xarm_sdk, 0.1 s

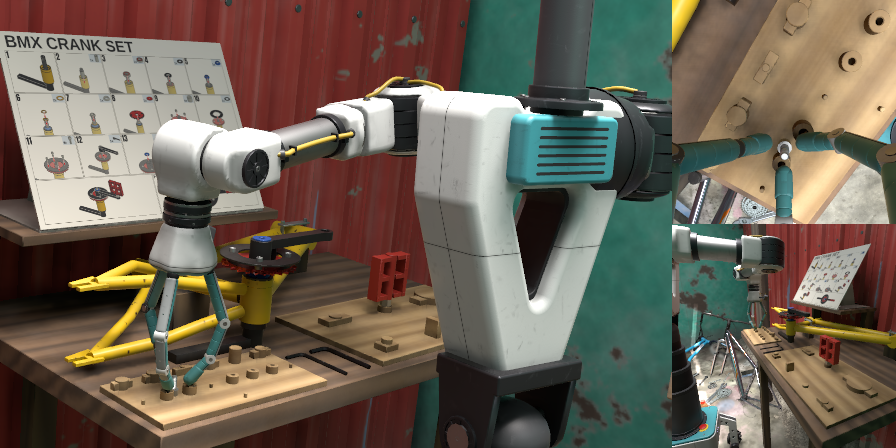R 404 176 35, 0 0 -100, -98 -18 0, 24, tips 0 -18 199, 16 9 200, -16 9 200. Base. Camera -675 800 531, 76 -61 -22, -60 -79 11
arm.set_servo_cartesian([404.3, 176.3, 34.8, -179.8, -0.1, -79.6])
arm.set_gripper_position(115)
arm.move_thumb(0.0, -18.1, 199.3)
arm.move_index(15.7, 9.2, 199.5)
arm.move_middle(-16.0, 9.1, 199.6)
base.move(0.0, 0.0, 0.0)

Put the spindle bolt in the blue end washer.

arm.set_servo_cartesian([404.5, 176.2, 34.3, -179.8, 0.0, -79.6])
arm.set_gripper_position(103)
arm.move_thumb(0.0, -15.7, 199.3)
arm.move_index(13.8, 7.7, 199.5)
arm.move_middle(-13.5, 7.7, 199.6)
